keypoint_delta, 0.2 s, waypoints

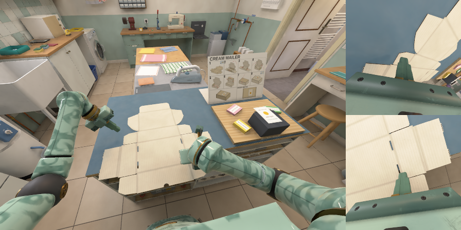R 77 478 220, -4 92 39, 99 -1 12, 0. L -278 463 354, 46 89 6, 77 -43 46, 0. Base. Head -12 46. Camera 525, 0 72 70, 100 0 0

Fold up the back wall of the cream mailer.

R475500479490501494498501498 L474505507533477494534482482 B500500500
